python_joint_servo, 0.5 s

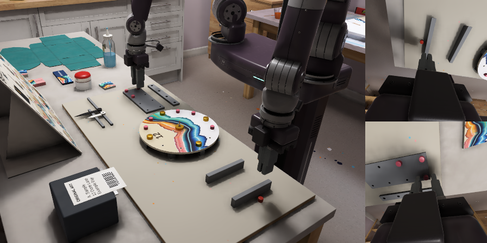R joints 28 20 40 102 1 17 -28, 349 -342 46, 1 0 -100, 0 -100 0, 27. L joints 23 18 29 110 0 23 -23, 365 317 94, 1 0 -100, 0 -100 0, 3. Torso joints 715. Base. Camera 862 685 562, -50 -70 -51, -83 56 3
right.servo_j([0.491, 0.345, 0.703, 1.783, 0.011, 0.301, -0.497])
right.gripper.move(0.027)
left.servo_j([0.399, 0.310, 0.504, 1.920, 0.003, 0.395, -0.401])
left.gripper.move(0.003)
torso.move(0.715)
base.move(0.000, 0.000, 0.000)

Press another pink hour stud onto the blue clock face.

right.servo_j([0.490, 0.371, 0.715, 1.767, 0.011, 0.279, -0.496])
right.gripper.move(0.007)
left.gripper.move(0.006)
